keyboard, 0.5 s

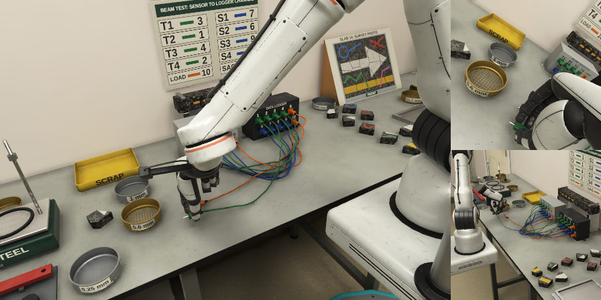R -121 488 584, -4 100 -1, -29 0 96, 9, tips 21 51 177, 33 81 178, 9 82 178, -14 58 82, -31 59 74. Base. Camera 539, -4 49 87, 100 9 0

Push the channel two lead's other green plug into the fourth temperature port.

> d17 r52 w61 e20 x9 ring -1 2 -2 little 0 1 -2
